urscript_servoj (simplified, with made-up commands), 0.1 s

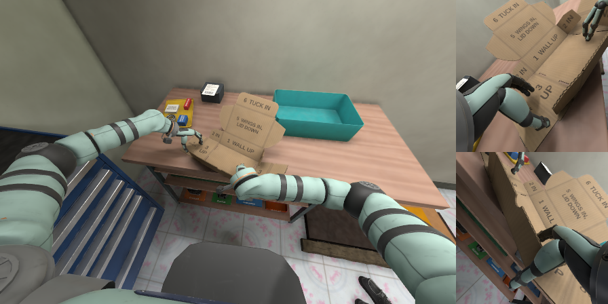R joints 56 26 -73 111 53 -111 123, 414 2 814, 0 0 -100, 100 5 0, 81, tips 13 -11 103, 18 88 105, 4 88 105. L joints 59 57 -64 75 122 -51 -15, 557 222 833, -16 -17 -97, -70 71 -1, 60, tips 12 -3 104, 18 -76 106, 3 -75 105. Torso joints 250. Base. Head 6 46. Camera 131 10 1368, 60 8 -79, 11 -99 -1
right: servoj([0.9831, 0.4528, -1.2821, 1.9295, 0.9200, -1.9452, 2.1535])
right: rq_move(0)
right: set_thumb([0.013, -0.011, 0.103])
right: set_index([0.018, 0.088, 0.105])
right: set_middle([0.004, 0.088, 0.105])
left: servoj([1.0282, 0.9967, -1.1193, 1.3099, 2.1260, -0.8849, -0.2602])
left: rq_move(67)
left: set_thumb([0.012, -0.003, 0.104])
left: set_index([0.018, -0.076, 0.106])
left: set_middle([0.003, -0.075, 0.105])
set_torso([0.250])
set_base([0.000, 0.000, 0.0000])
set_head([0.1116, 0.7976])

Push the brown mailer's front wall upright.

right: servoj([0.9812, 0.4545, -1.2810, 1.9087, 0.9394, -1.9108, 2.1300])
right: set_thumb([0.013, -0.010, 0.103])
right: set_middle([0.004, 0.083, 0.107])
left: servoj([0.9868, 1.0353, -1.0747, 1.3698, 2.1563, -0.9070, -0.4051])
left: rq_move(65)
left: set_thumb([0.013, -0.004, 0.104])
left: set_index([0.017, -0.075, 0.106])
set_base([0.000, 0.000, -0.0002])
